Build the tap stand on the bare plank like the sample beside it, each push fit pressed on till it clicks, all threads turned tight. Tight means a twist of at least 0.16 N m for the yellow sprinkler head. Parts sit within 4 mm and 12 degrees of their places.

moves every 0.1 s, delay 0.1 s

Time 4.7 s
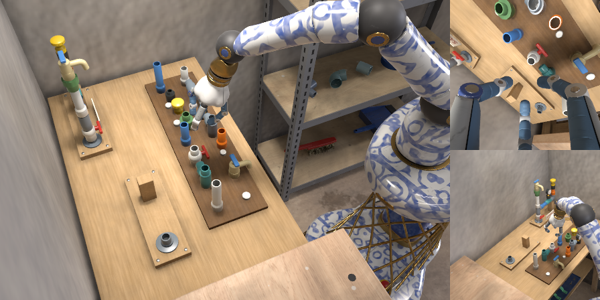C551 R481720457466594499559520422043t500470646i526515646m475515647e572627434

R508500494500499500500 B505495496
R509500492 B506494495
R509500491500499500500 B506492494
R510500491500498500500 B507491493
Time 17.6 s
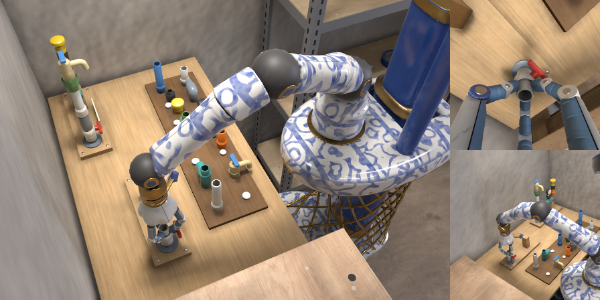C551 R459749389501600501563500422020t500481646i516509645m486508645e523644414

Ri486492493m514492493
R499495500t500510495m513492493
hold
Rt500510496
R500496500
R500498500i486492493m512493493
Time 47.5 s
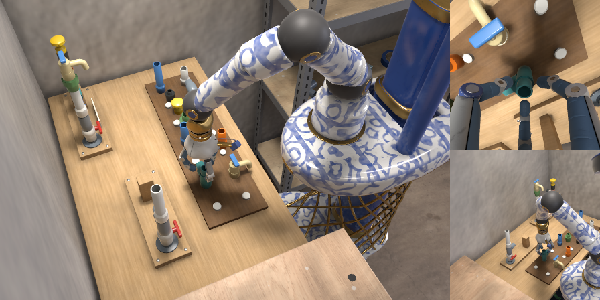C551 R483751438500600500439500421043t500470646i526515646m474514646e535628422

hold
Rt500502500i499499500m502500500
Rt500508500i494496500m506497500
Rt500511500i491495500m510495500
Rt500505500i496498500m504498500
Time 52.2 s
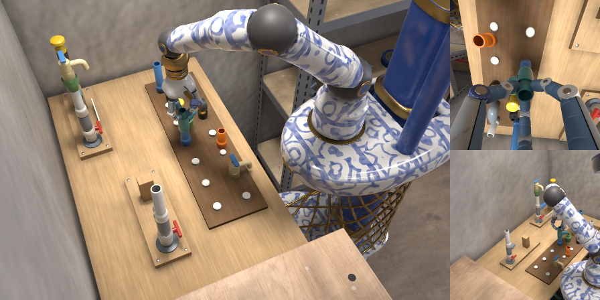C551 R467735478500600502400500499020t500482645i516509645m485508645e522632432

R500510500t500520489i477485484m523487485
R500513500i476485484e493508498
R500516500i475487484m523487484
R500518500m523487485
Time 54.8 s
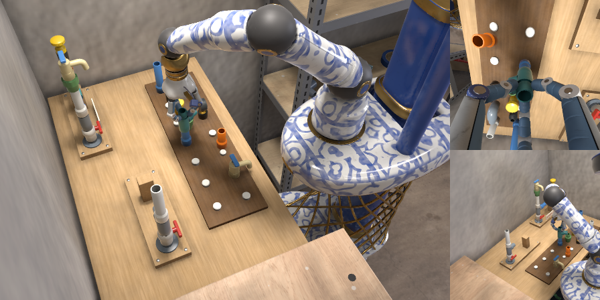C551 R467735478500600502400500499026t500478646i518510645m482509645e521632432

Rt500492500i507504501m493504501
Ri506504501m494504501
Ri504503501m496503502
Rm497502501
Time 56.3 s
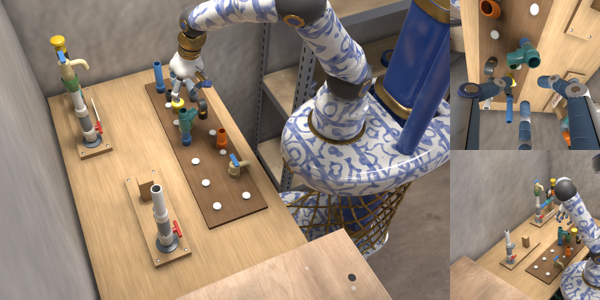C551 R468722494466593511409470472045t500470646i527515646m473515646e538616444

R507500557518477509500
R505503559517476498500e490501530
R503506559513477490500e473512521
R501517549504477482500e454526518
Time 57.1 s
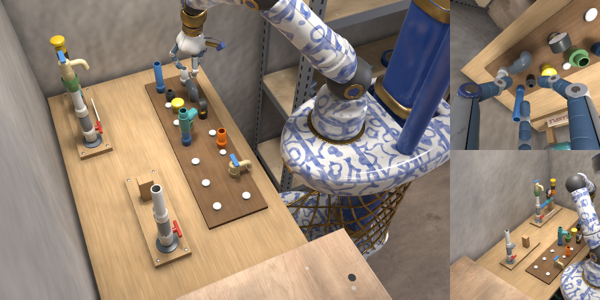C551 R470738526494600503437499423045t500470646i527515646m473515646e513633467

R500533500497496494500
R500518499499499499500
hold
hold
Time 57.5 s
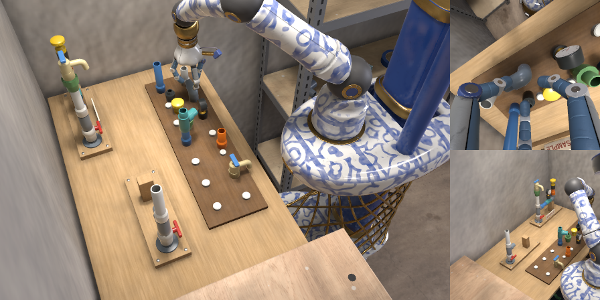C551 R471747526500600500439500421045t500470646i527515646m473515646e508639470

hold
R500500500
R500502500
R500510500
R501519501
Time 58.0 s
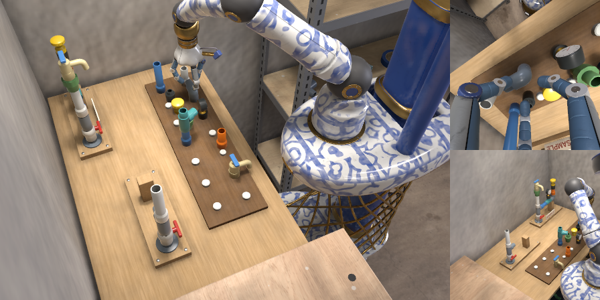C551 R471750526500600500439500421045t500470646i527515646m473515646e508640470

R501527501
R500530500500499500500
R500527500
R500520500
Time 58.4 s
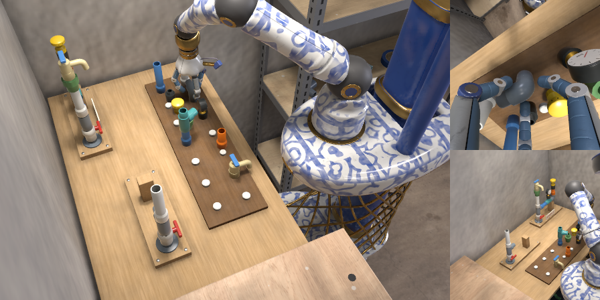C551 R471761526500600500440500420045t500470646i527515646m473515646e504646473

R500511500
hold
hold
Rt500502500i498499500m502499500
Rt500507500i496498500m504498500
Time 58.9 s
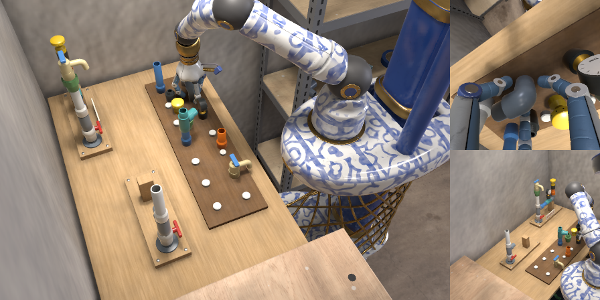C551 R471764526500600500440500420045t500470646i527515646m473515646e503647474

Rt500504500
Rt500504500i496498500m504498500
Rt500504500i496498500m504498500
Ri496498500m504498500
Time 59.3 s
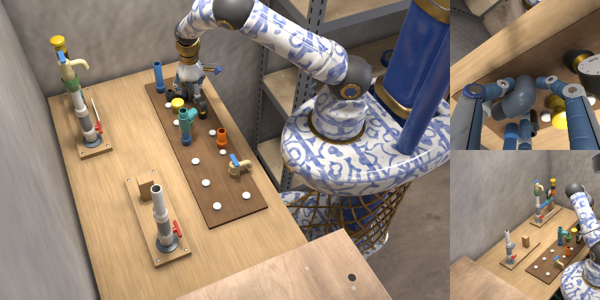C551 R471764526500600500440500420034t500476646i522513646m478513646e504647474

Rt500501500i497498499m502498499
Rt500506497i491494496m508495496
Rt500511495i485491492m513492493
Rt500512494i485491492m514492493
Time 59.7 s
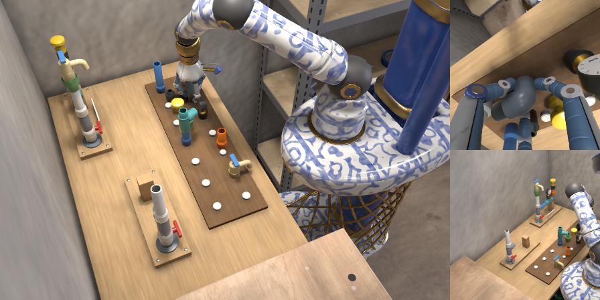C551 R471764526500600500440500420028t500477646i519512646m482510645e504647474

Rt500509496i489492494m509495496
Rt500508497i490492495m508496497
hold
hold
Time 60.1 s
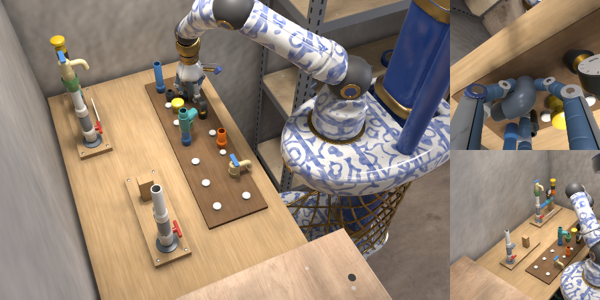C551 R471764526500600500440500420028t500477646i519512646m482510645e503647474

R500487500t500516493i481487490m517491491e502495495
R500474499500501501500t500525487i471481480m527485481e508485490
R500464490503505507500t500526486i469481478m528484480e518469481
R499461480506511514500i469480477
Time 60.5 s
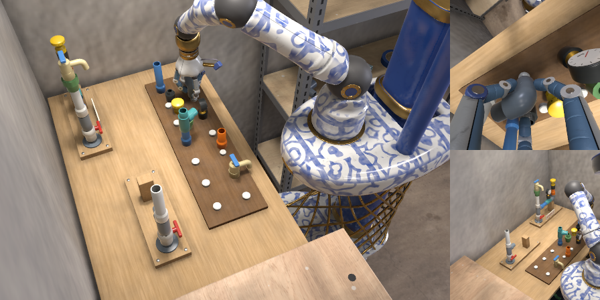C551 R470753524493600503436498423026t500479645i519512645m484509644e507641470

R498464472508517521500t500527484i467479475m529484479
R498469469507521524500t500525486i469480477m527485481
R499471467501524521500
R498469464494527517500i469479477
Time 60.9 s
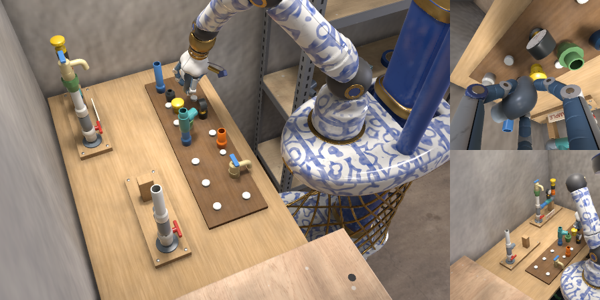C551 R469741513468593515421482442026t500479645i519512645m484509644e525622462

R496468461489528510500t500526485i468478475m529484479
R494469461485528502500t500530482i464476470m532482475
R493471463483526491500t500533478i461475464m536480469e501507451
R493473468484524482500t500534477i460474462m537479467e486519454
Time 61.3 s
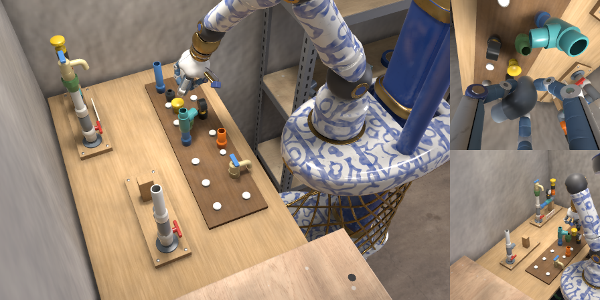C551 R467726495472596508405473487025t500479645i519512645m484509644e534617448

R493473470487521477500e478524464
R495476472491518477500m536480468
R497486476495512483500
R497497482498505491500
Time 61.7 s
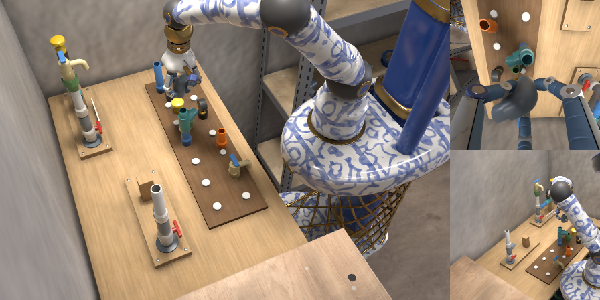C551 R465719483498600501401498511025t500479645i519512645m485509644e527626436

R499501490499501496500
hold
hold
hold
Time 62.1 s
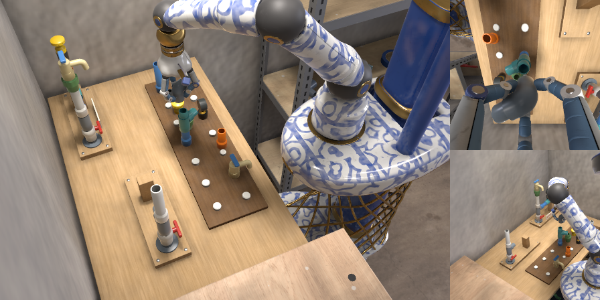C551 R465719482500600500401500511025t500480645i519512645m485509644e526627435

R503508496499504500500
R506516493499507500500
R506519493499506500500i460473461
R505518495499504499500t500531479i461474464m534481471
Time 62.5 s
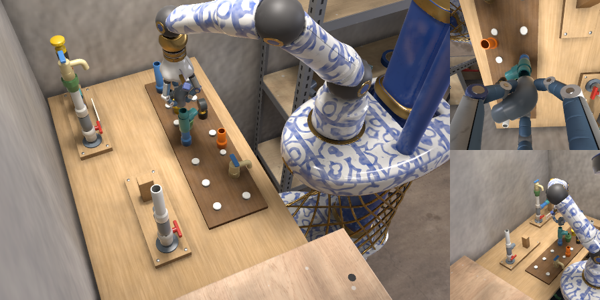C551 R467724479500600499402500518025t500479645i520512645m485509644e525628434

R503515498500503499500t500527484i466476472m529484479
R501513499t500524487i470478477m525486483
R500513499
R500514500i469478476
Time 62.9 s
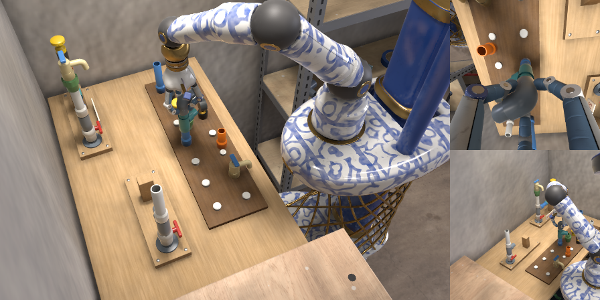C551 R468731479501600499402501520025t500479645i520511645m485509644e523630433

R500510500
hold
Rt501528483i465476471m529484478
Rt501531480i462475467m532482474
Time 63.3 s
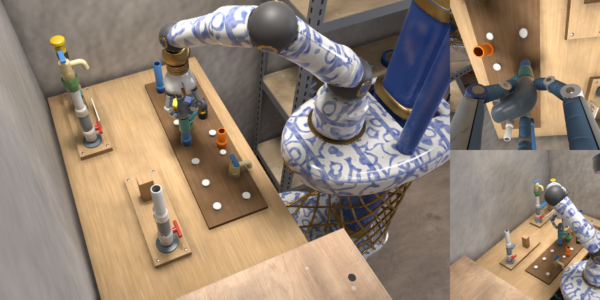C551 R467733479500600499402501520025t500479645i520511645m485509643e522631434

Rt501534477i459473461m535480469
R500505500e498504497
R500508500t501534477e496505497
R500511500t501534477i459474462m534480471e495505498
R500515500t500533478i458476463m536479468e494506499
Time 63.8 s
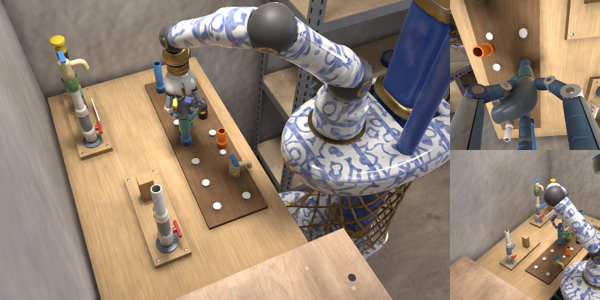C551 R467733479500600498402500520024t500480644i520511645m485509643e521631433

R500517500500500500500e494507499
R500519500
hold
Rm533480471
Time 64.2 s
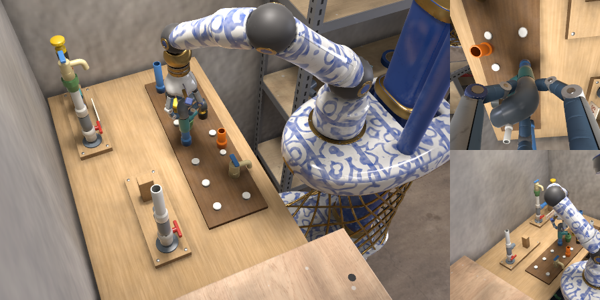C551 R468735479499600498402500520024t500480644i520513645m487508640e521632433

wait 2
R500518498
R500521498
hold
Rm532482473
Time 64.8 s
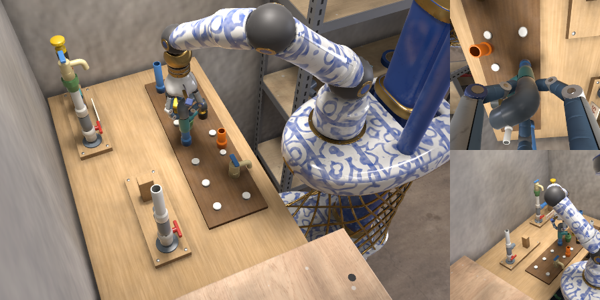C551 R468736480499600498402499520023t500480644i520515645m488506639e520633434

hold
hold
R500511497t500528484i463475471m528485480
R500506497t500523488i468478478m523488486
R499502498t500517492i474481485m517491492
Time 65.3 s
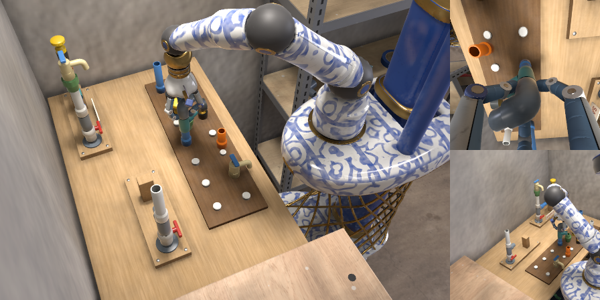C551 R468736479499600498402500520023t500480644i519515645m487506640e521632433

R500498498t500514494i479484488m513493495
R500495499t500512495i481485490m511496496
R500493500t500507497i488489494m505500499
R500494500t500504499i493492497m501503501
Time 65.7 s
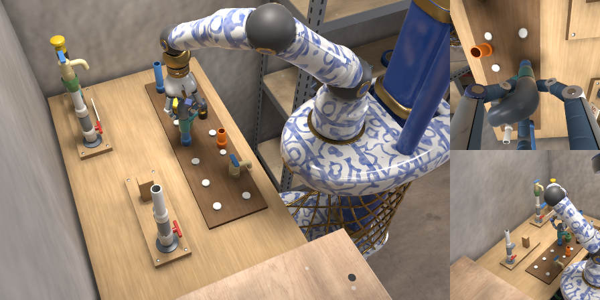C551 R467734479500600499402500520025t500478645i520515646m486506642e522631433

hold
Rt500505498m502502500
Rm503500500
hold
R500504500
R500507500t500504498i494495497m502500499
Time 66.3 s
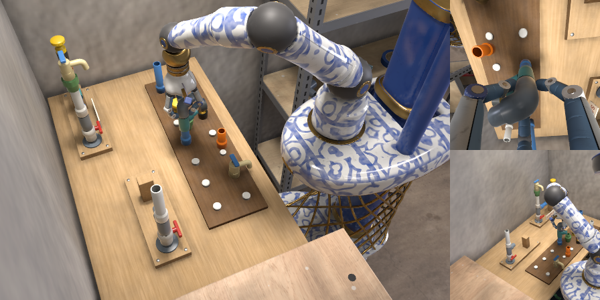C551 R467733479500600499402500520027t500477646i520515646m485507643e522631433

R500506500t500502499i498498499m501500499
Rt500499500i501500500m499500500
Ri501501500m499501500
Rt500498500i502501500m498501500
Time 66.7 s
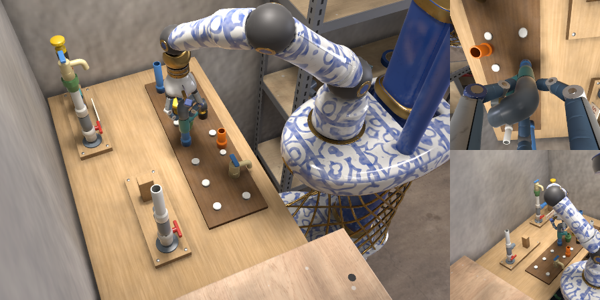C551 R467735479500600499402500520029t500476646i522516646m485507643e521632433

Rt500497500i502501500m497502500
Rt500495500i504501500m494504501
Ri504500500m492505502
Rt500496501m493505503
Ri502499500m494504502
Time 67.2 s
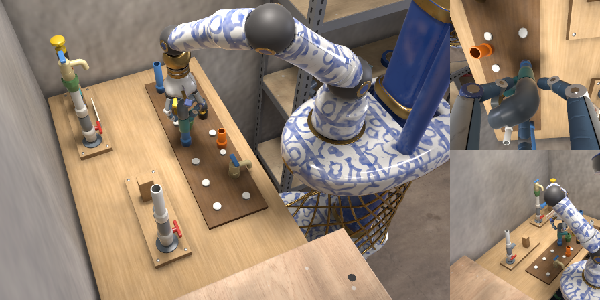C551 R467735479500600499402500520040t500471646i525517646m478511644e521632433

hold
Rm498502501
hold
hold
R500487500
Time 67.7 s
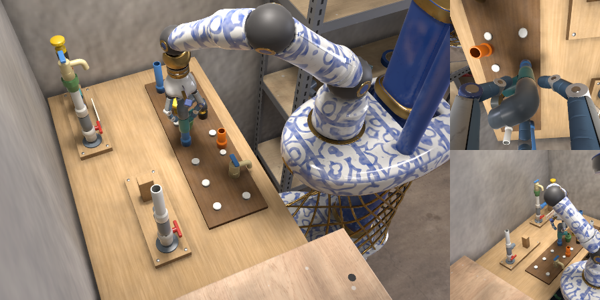C551 R467735479500600499402500520045t500469647i527516646m474515646e521632433

R501473501499499501500e512490500
R504464504495498504500e518480510
R506465508489496509500
R510479513481494516500
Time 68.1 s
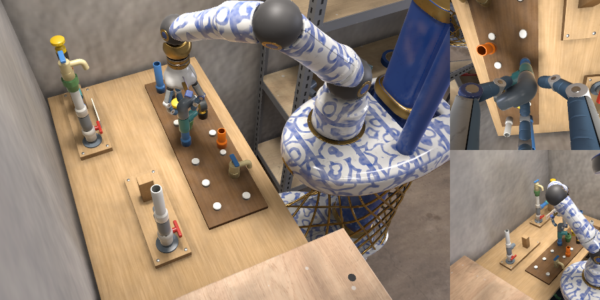C551 R469723480494599491402496518045t500469647i527516646m473515647e528624438

R512494516475492523500
R513503517472492527500e503489559
R512506516472492529500e488505556
R511508516473493530500e475518558
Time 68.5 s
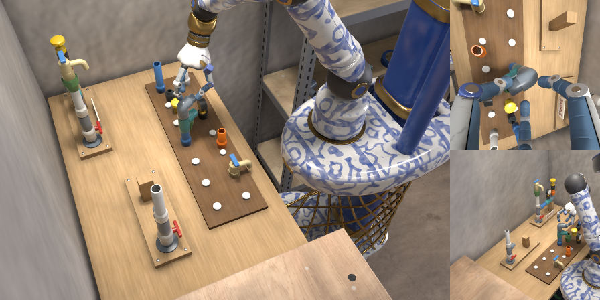C551 R473722485465581454407467513046t500469647i527516646m474515647e529619462

R511509516474494531500e468531563
R511510516475495532500e466543568
R511511516475496533500e472553573
R511511515476498531500e488555578
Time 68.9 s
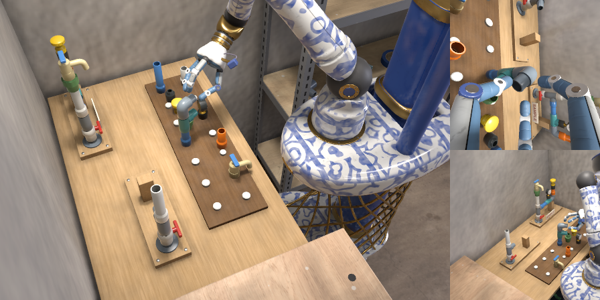C551 R476724490444545430424439521046t500469647i527516646m474515647e517634488

R511511514478499528500e504552576
R506510508484500521500e511541558
R501509501490500513500e510528537
R498505497495500506500e506514518
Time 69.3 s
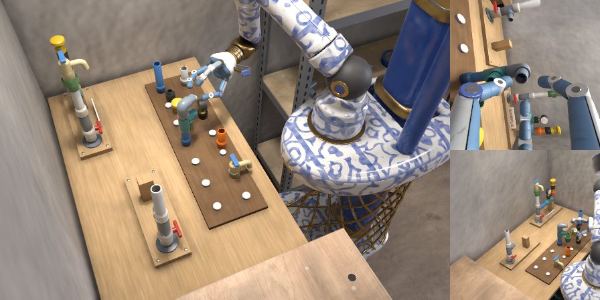C551 R479728494437504423448424539046t500469647i527516646m474515647e520651512

hold
hold
hold
hold
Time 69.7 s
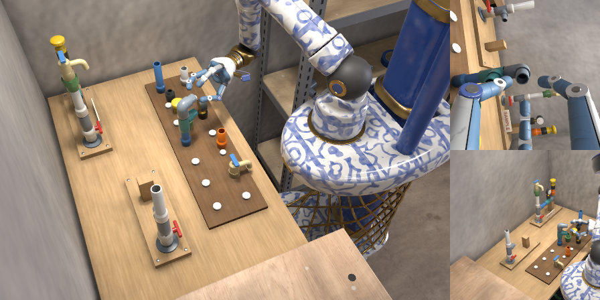C551 R479728493437500423450424541046t500469647i527516646m474515647e520652514

R498501491501502500500e503496500
R495502483502504500500e506492501
R490502479501504500500e502493497
R486501481e496496493
R485501483
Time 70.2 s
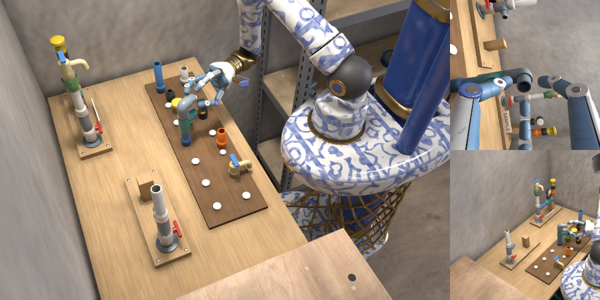C551 R476729487433500426452423542046t500469647i527516646m474515647e521650513

R488500486
R493500491
hold
hold
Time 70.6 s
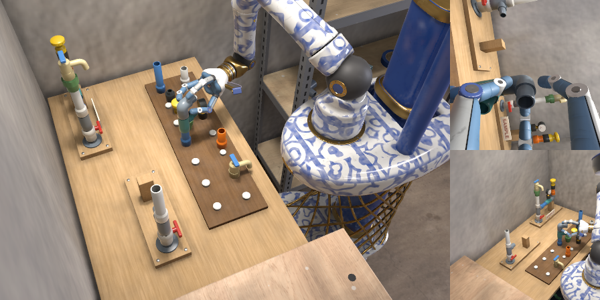C551 R472729482433500425452423542046t500469647i527516646m474515647e519650511

Rt500503500i498499500m502499500
Rt500505500i493496500m504497500
Rt500505500i492495500
Rt500505500i496497500m504497500
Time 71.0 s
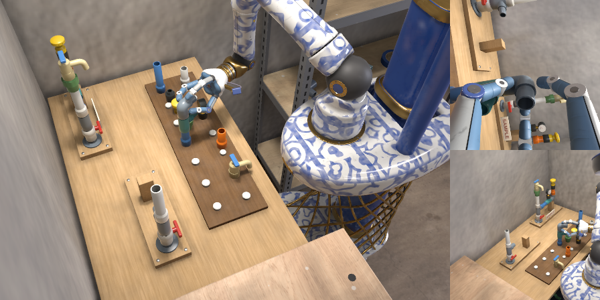C551 R472729482433501425452423542037t500473647i522513647m476513647e519650511

Rt500505500i496498500m504498500
Ri498499500m504498500
Rt500505498i494496497m506497497
Rt500508496i489493495m511494495
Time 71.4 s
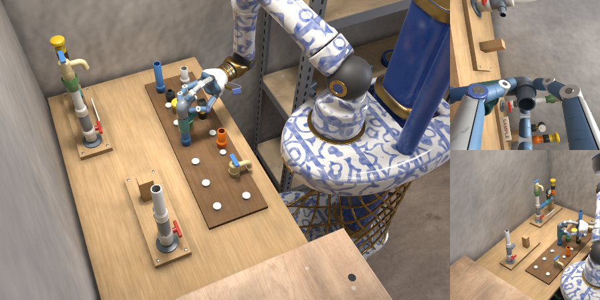C551 R472729482433501425452423542031t500476647i519511647m479512647e519650511

Rt500511495i487492493m514492493
Ri488494494m512493494
Rt500510496i489494495
hold
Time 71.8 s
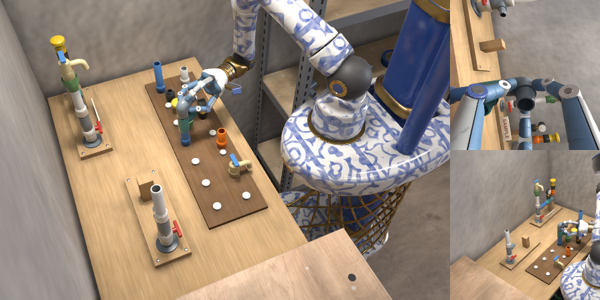C551 R472729482433501425452423542029t500477646i518510646m480511646e519650511

hold
R500487500
R499475499500499498500
R493473492496493490500
R486479486492487481500i488494494m512492494
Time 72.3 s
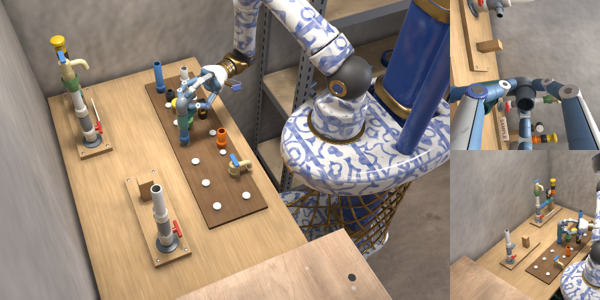C551 R471722481436503423446427542029t500477646i518510646m480511646e521642507

R483487485490483474500t500512495i486493493m514491493
R485493487490482469500t500514494i485492492m516490492
R486497488492482466500i484492492m517489491
R487499489495483465500
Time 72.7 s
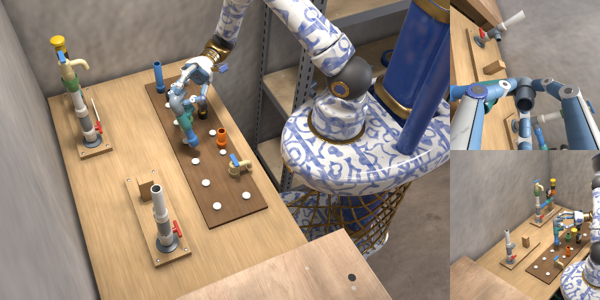C551 R465719475461514409413462532028t500477646i517510645m480511646e518640499

R487500489499485463500
R488500489503487463500
R487500488507490463500
R487499488511492463500e483508474
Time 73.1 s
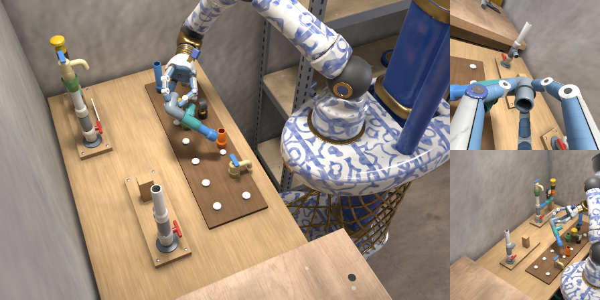C551 R461719470488528405401506514028t500477646i517510645m480511646e511643492

R487500487514495464500e483508471
R487500486517497465500
R487500486521499466500
R487501487524502468500
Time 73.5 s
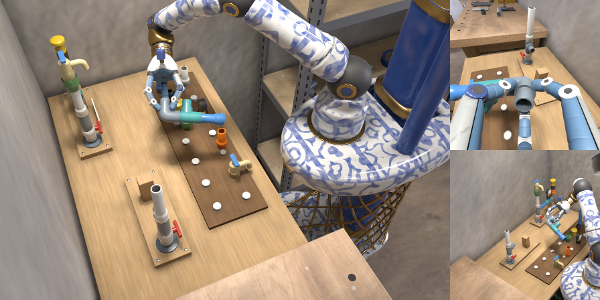C551 R456719465514548413415551515028t500477646i517510645m480511646e505647480

R487500485527506472500
R488500485529509475500
R488500484531513479500
R488501485532515482500
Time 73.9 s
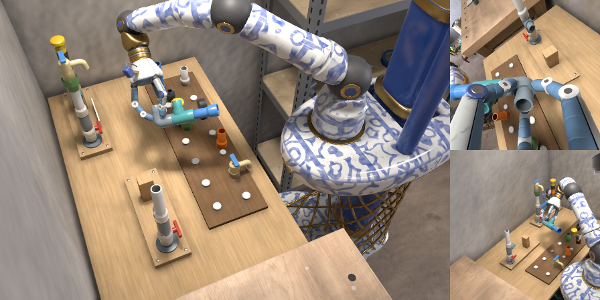C551 R451720460530570435443568546028t500477646i517510645m480511646e502649467

R488500485532518487500t500515493i486492493m516488491
R488500484532521491500
R488501484531524496500
R488502484530526500500e512492455
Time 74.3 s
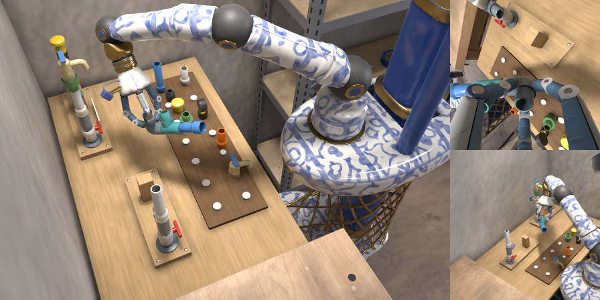C551 R446721454529588463472545585028t500477646i517510645m479511646e504647451

R489502484527529505500
R489503483524530509500
R486505482520529511500
R484510480515525512500
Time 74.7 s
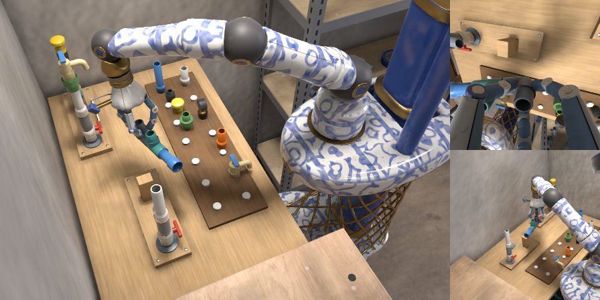C551 R440722448511599490509509599028t500477646i517510645m479510646e511643433

R488517485509517509500
R494522492504508505500
R498516498
hold
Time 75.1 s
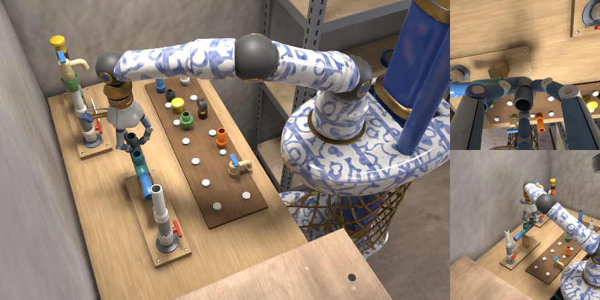C551 R435730443499600500529500596028t500477646i517510645m479510646e513646426

R501500500
hold
Ri487492494
hold
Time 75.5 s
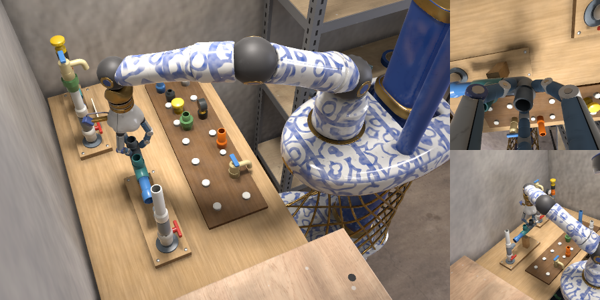C551 R436730443499600500528500596028t500477646i517510645m479510646e513646426

R500501500
R501505499497500498500
R502510498494499497500
R503512498493499497500
R503510498494499498500
